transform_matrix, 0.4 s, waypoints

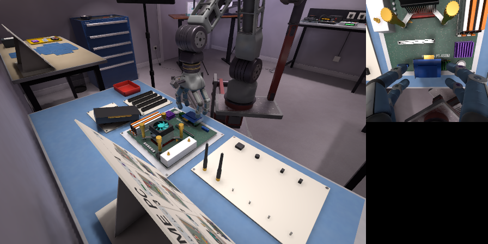R 665 -238 68, 4 4 -100, -64 -77 -6, 79, tips 18 -48 146, 18 47 146, -18 47 146, -18 -47 147. Base. Camera 1263 -186 439, -80 -12 -59, -14 99 -1
matrix: 0.767 -0.640 0.044 0.665 -0.642 -0.766 0.040 -0.238 0.008 -0.059 -0.998 0.068; gripper: 0.079; thumb: 0.018 -0.048 0.146; index: 0.018 0.047 0.146; middle: -0.018 0.047 0.146; ring: -0.018 -0.047 0.147
base: 0.000 0.000 0.000

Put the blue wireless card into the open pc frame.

matrix: 0.799 -0.600 0.041 0.700 -0.601 -0.797 0.051 -0.193 0.002 -0.065 -0.998 0.068; middle: -0.018 0.048 0.146; ring: -0.018 -0.047 0.146
base: -0.025 -0.009 -0.045
